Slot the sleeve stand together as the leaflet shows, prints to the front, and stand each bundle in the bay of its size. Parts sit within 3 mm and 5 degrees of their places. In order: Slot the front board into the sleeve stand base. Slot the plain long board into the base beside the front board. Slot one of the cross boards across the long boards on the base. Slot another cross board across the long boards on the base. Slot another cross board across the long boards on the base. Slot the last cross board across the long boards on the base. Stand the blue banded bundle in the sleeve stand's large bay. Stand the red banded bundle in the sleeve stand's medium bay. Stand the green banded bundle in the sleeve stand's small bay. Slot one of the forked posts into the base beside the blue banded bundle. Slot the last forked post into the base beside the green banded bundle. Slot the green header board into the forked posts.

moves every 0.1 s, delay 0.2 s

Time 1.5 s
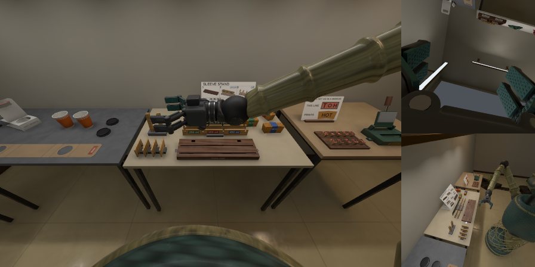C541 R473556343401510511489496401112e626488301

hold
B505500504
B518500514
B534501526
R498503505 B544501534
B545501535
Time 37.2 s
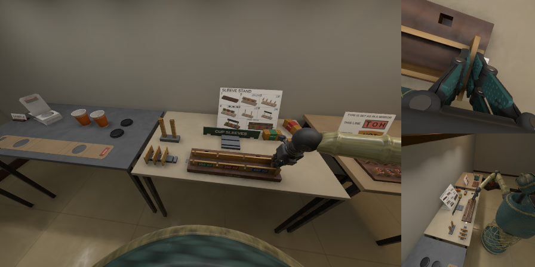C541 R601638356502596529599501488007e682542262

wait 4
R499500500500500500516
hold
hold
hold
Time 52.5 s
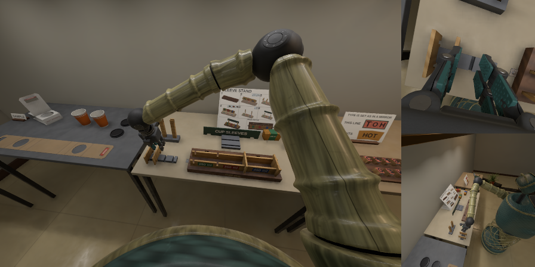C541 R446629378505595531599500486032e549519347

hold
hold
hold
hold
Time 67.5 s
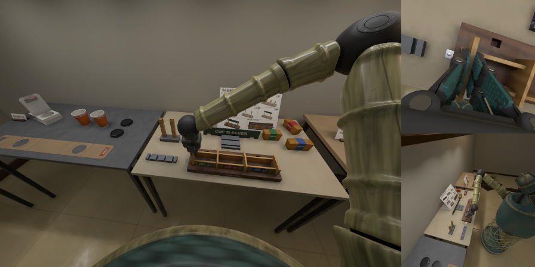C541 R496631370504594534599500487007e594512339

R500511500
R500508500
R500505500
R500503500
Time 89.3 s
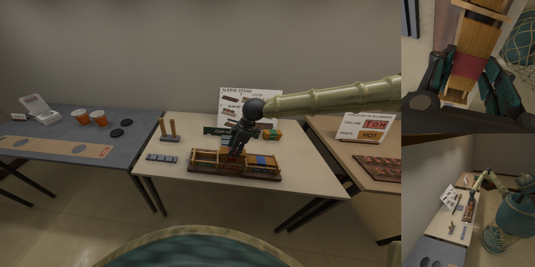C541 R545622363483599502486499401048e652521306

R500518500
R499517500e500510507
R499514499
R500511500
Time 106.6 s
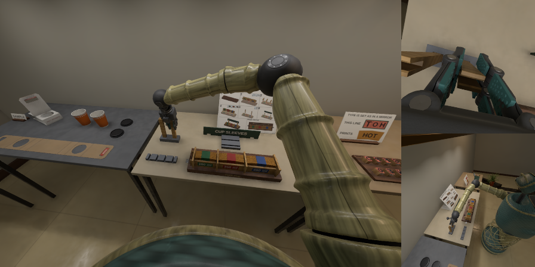C541 R461627420505594533599500486023e561532353

R501480500
R506476497
R514477494501500500500
R525483490
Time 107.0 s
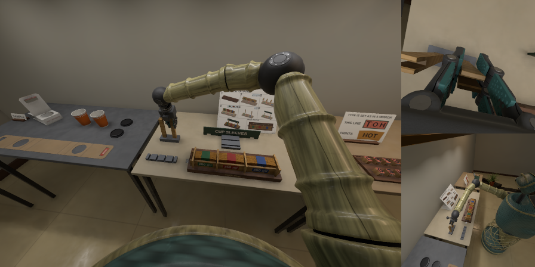C541 R461623420505594533599500486023e561530353

R535490487502500501500
R542495484502500502500
R546497482502500501500
R549498482502500501500
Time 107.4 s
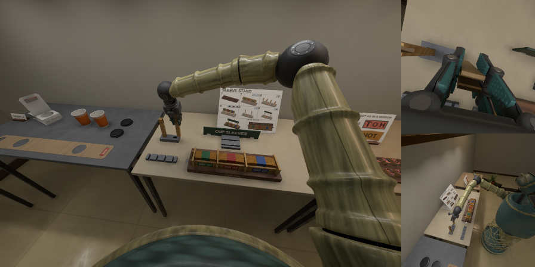C541 R471616416504594535599501486023e573523349

R550499481501500501500
R550499481501500501500
R550499481502500501500
R550500481502501501500
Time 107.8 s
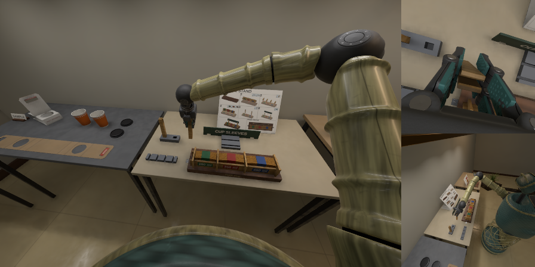C541 R492615408502592538599504487023e595518342

R550499481502501501500
R550499481502500501500
R550499481502500501500
R551499481502500501500
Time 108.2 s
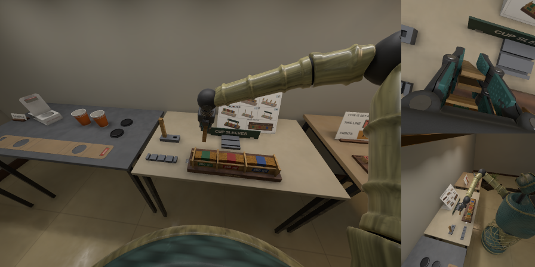C541 R514615400500591542599507486023e616515332

R550499481502500501500e549508465
R550499481502501501500e549511462
R550499482502501501500e547512459
R550499481502500501500e546514456
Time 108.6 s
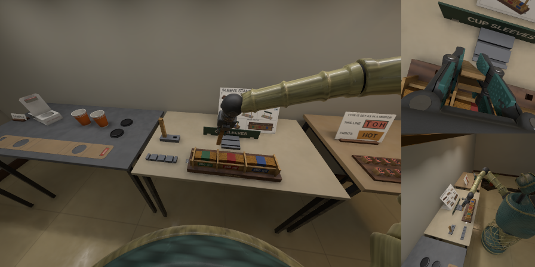C541 R536614391497589545599509487023e638517317

R550499481503500501500e545517453
R550499481503500501500e543520450
R550500481502501501500e541524448
R549500482502501501500e538527446
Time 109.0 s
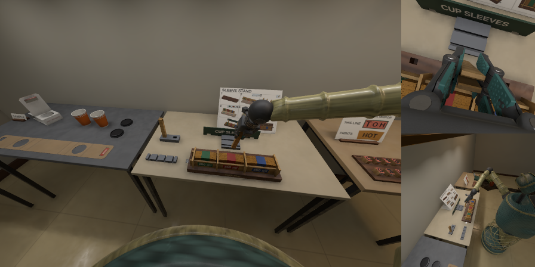C541 R559614383495587549598512487023e659524297

R547501483502500501500e533529447
R541504485502500501500e528531452
R534507487e522529460
R522511491501500500500
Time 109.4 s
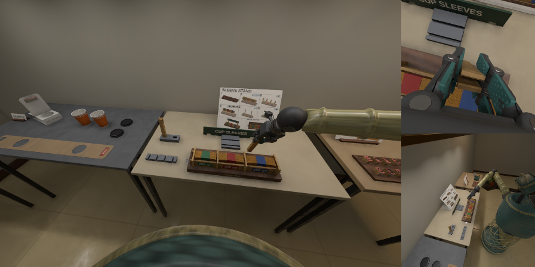C541 R580614375493585552598515488023e676536274

R511511496
R503507499
hold
hold
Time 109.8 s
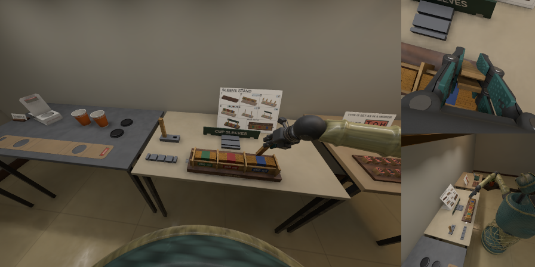C541 R591618371492584553598516488023e683546261

hold
R500500500
R500503499
R499505499500501500500
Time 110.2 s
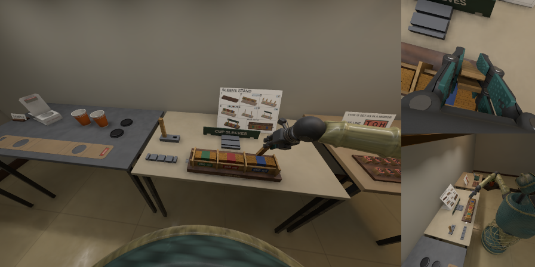C541 R591619371493584553598516488023e683546261

R499505499
R499503499
R500502499
hold
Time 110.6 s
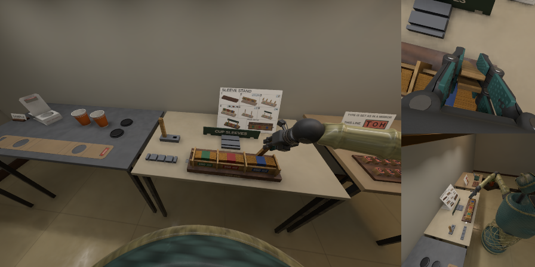C541 R591621370493585553598516487023e683546262

R501500498
R501499497499500499500
R501499498497500499500
R500500501496499498500
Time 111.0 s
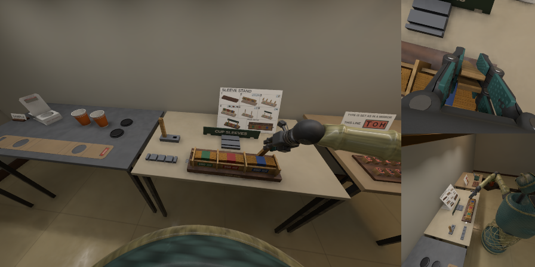C541 R592622370493585553598516487023e683547261

R498501503496499497500
R497501504495500496500
R497500505495500496500
R497500505496500496500
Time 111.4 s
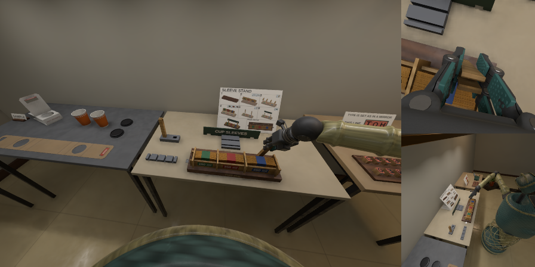C541 R591622370494587548598513487023e682545263

R497500504496500496500
R498500504496500496500
R498501505496500497500
R498501504496500497500
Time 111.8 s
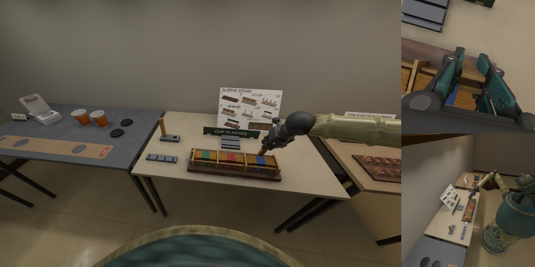C541 R590622372498591542599508487023e678539270

R497501504497499496500
R497501505497500496500
R497501505496500497500
R498501504497500498500
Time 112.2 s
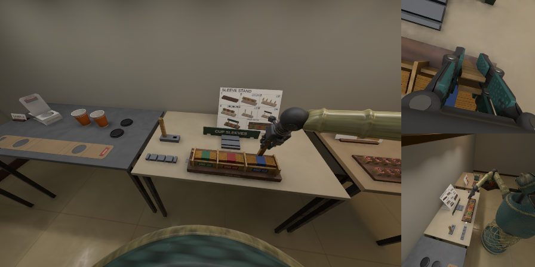C541 R589622374502593537599503487023e675534276

R498503504498500498500
R499504503499500499500
R499505502
R499505501
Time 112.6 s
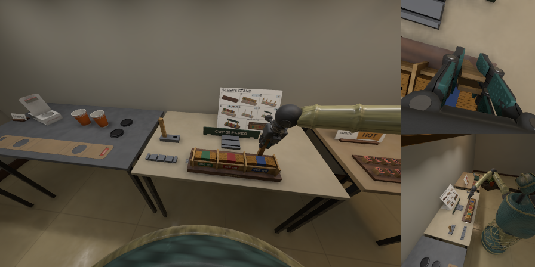C541 R588623376504595532599500487023e671531282

R499505500
R499505500
R499506500
R500505501
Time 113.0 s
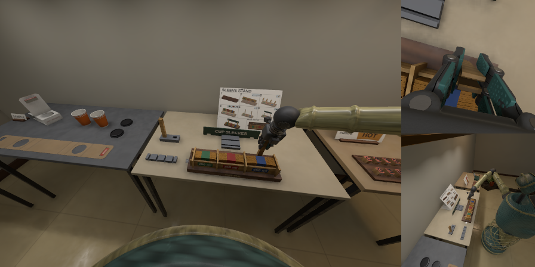C541 R588626376504595532599500487023e671531283

hold
hold
R500500500500500500500
hold
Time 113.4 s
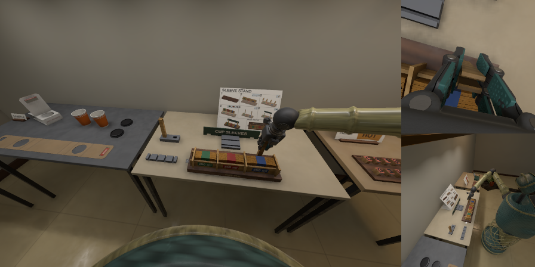C541 R588627377504595532599500487023e671532284

hold
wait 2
R499500500500500500517
hold
hold
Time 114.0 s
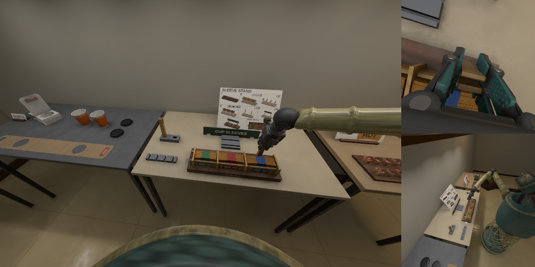C541 R588627376504595532599500487023e671532283

hold
R500494500
R500484500
R500474500
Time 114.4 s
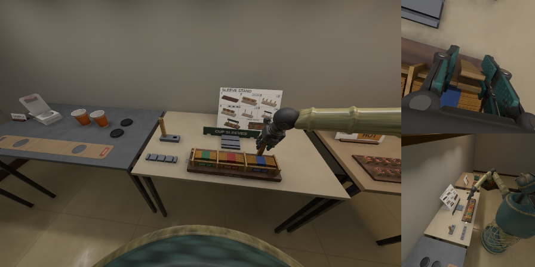C541 R588627376504595532599500487040e671532283

R499468499
R499467499
R499467500
R493470502500500499508
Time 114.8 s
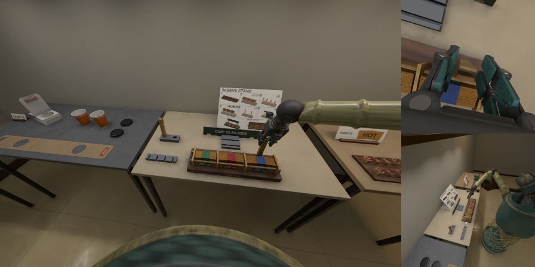C541 R588617376504595532599500487040e671529280

R480477507
R467485511
R457492514500500500500e473482534
R452497515501500500500
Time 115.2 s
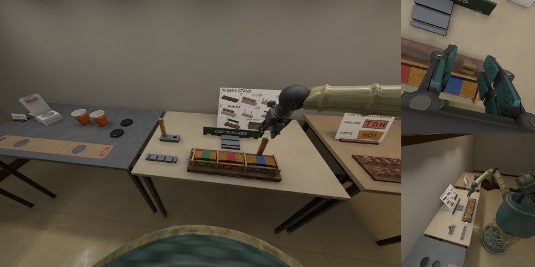C541 R584604378504595532599500487048e668522280

R449500515
R448501516
R447501516
R447502516
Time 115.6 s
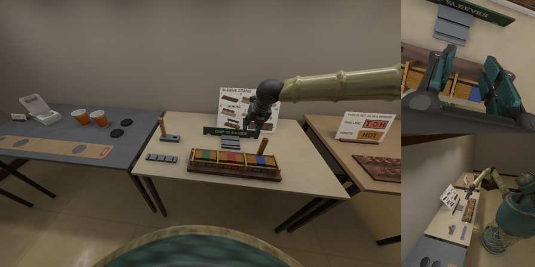C541 R564602384505594533599499486048e653513296

R447501516
R448502516
R448501517
R448502517501500500500
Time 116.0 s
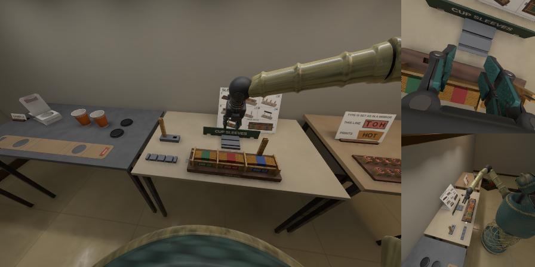C541 R541603391505594533599499486048e634507313

R447501516e456501529
R447501516e456503527
R448502516
R448502516
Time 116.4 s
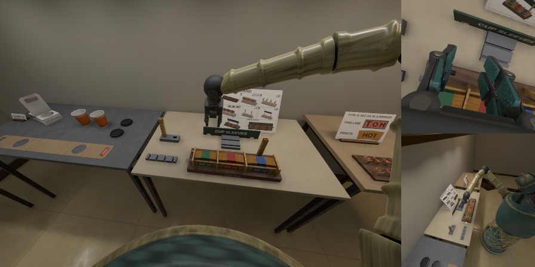C541 R518604398506594533599499486048e614506327

R447501516502499501500
R448501517
R448501517501500500500
R447501517
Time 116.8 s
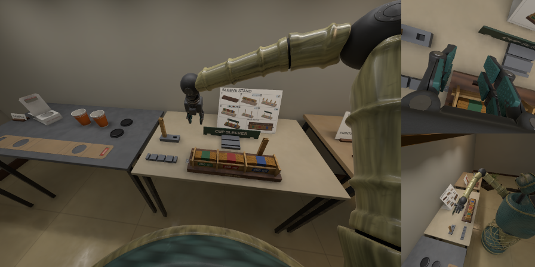C541 R495604405505594534599499487048e593507337

R447501516
R448502516
R449501517
R451502516502500500500
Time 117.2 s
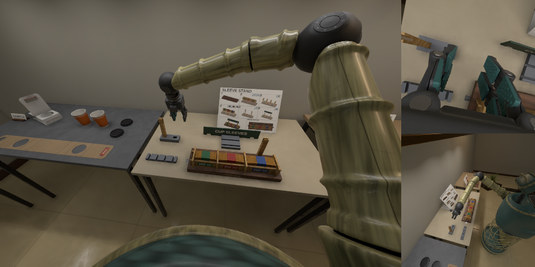C541 R472605412506594534599499486048e571512344

R456501515
R465501511
R477500508
R488499506
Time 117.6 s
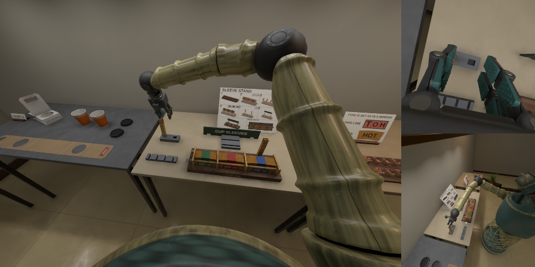C541 R450606419506594535599499486048e551519347

R495499503
hold
hold
hold
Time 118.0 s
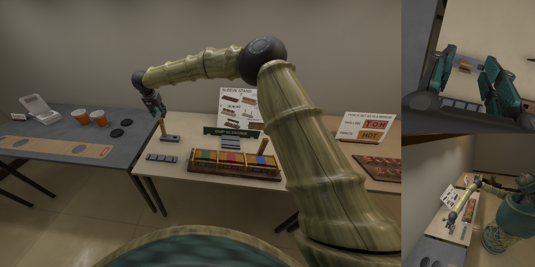C541 R443606422506593535599499486048e543522348

R500500500
R500505500
R501515500500499501500
R501524501499499501500
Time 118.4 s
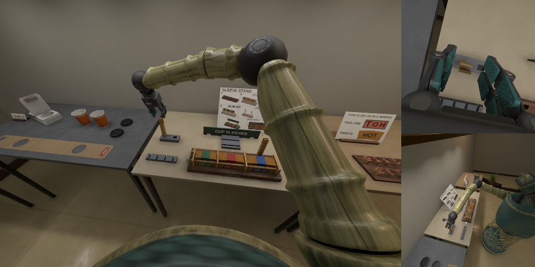C541 R443606422506593536599499486048e543521348

R501529501
R500530500e495511504
R500529499
R499524499
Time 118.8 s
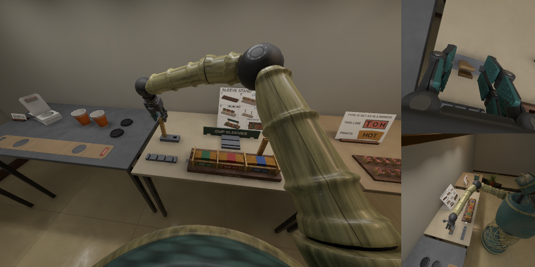C541 R443615422504594535599500487048e544526350

R500518499
R500511500
hold
hold
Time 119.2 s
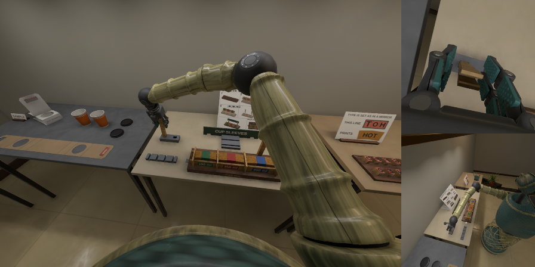C541 R443626422505594535599500487048e542530352

R500499499500500500460
R500500500500500500460
R500499500500500500460
R500499500500500500470
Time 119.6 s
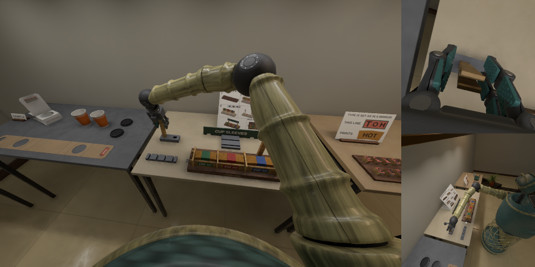C541 R443627422504594535599500487047e542531352

hold
R500491500
R500481499
R504476497501500500500
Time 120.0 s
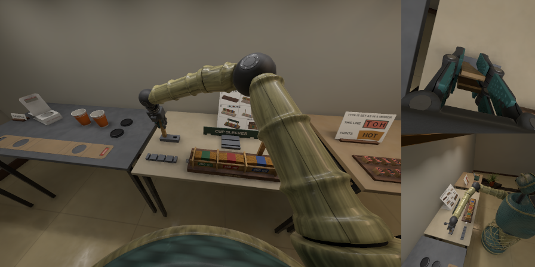C541 R443627422504594535599500487023e542531352

R510478494
R519483490502500501500
R528489484502500502500
R535493480502500502500
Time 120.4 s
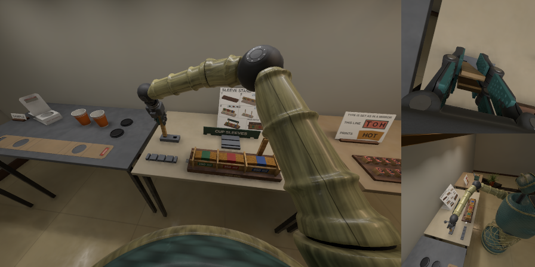C541 R445618421504593536599500487023e545525350

R539495478503501502500
R541498476503501501500
R543499475503500501500
R544499475503500502500e541478484
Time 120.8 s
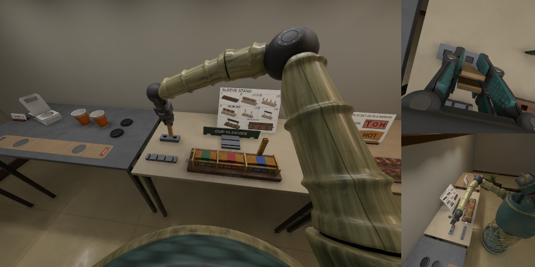C541 R459614413501591540599504487023e561516346

R544499475503501502500e540480483
R543499474503501502500
R544499474504501502500
R544499475504501502500
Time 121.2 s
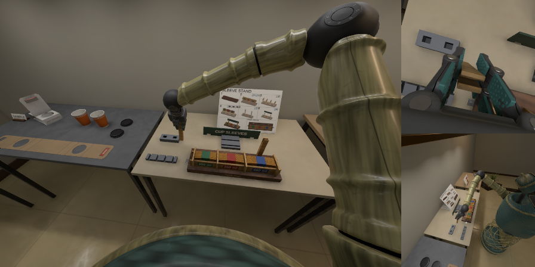C541 R478614402499589546599508487023e579507340

R544499475503500501500
R542500476503500501500
R540502477503501502500e542500481
R536505479503501502500
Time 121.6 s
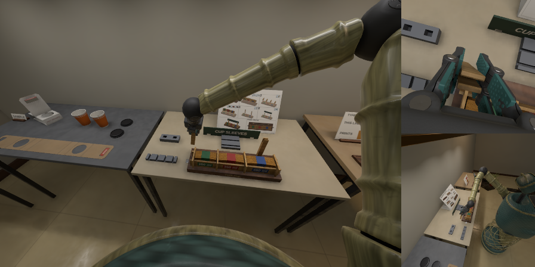C541 R495614392496586551598512487023e598502331

R531508483502500501500
R519510489501500500500
R509510494
R503507498500501500500
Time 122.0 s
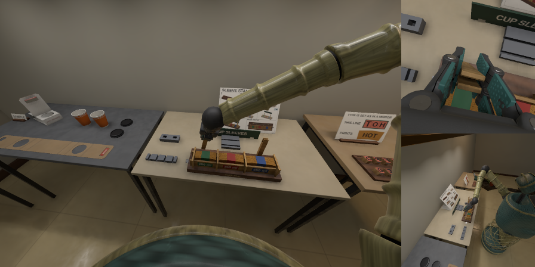C541 R514616382494583555598516487023e614502324

hold
hold
hold
R499500500
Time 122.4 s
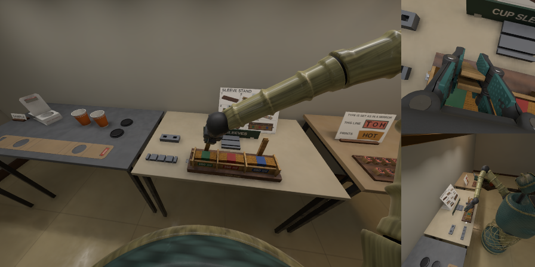C541 R517619380494583555598516487023e616504323

hold
R500500500
hold
hold
R499501500
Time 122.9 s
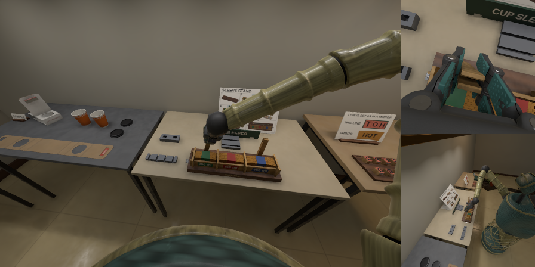C541 R517619380494583555598516487023e616504324

R500504500500499500500
R500505500
R500504500
R500503500
R501502499
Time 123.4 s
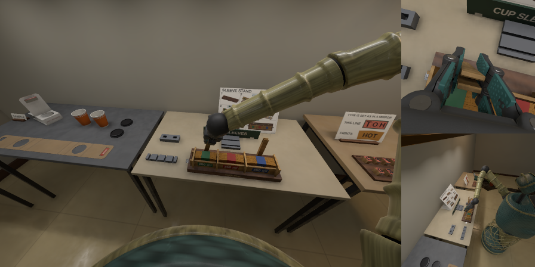C541 R517620380494583555598516487023e617505324

R502501498
R502500497499500499500
R501500497498500499500
R500500500497500498500
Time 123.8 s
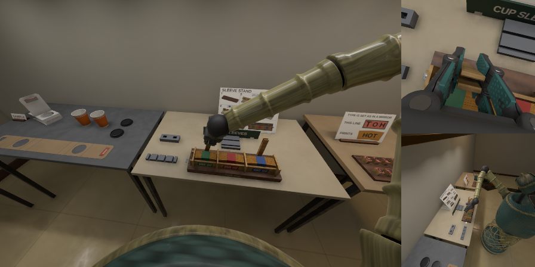C541 R517622380494583555598516488023e617505324

R499500502496499497500
R498500503495499497500
R498500504495500497500
R498501504496500497500
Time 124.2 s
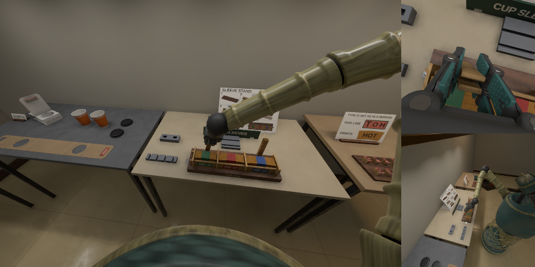C541 R517622380495585552598513488023e615504324

R497501504496500496500
R497500504496499496500
R498500505496500497500
R498501505497500497500
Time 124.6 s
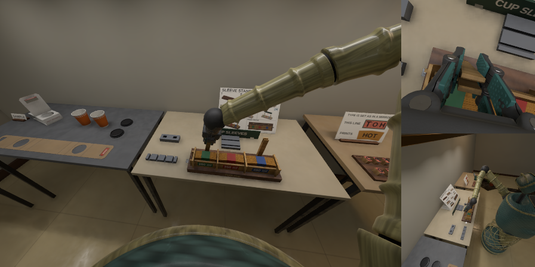C541 R516622382498589546599509487023e611503326

R498501505497500497500
R498501505497500497500
R498501505497500497500
R497501504497499497500
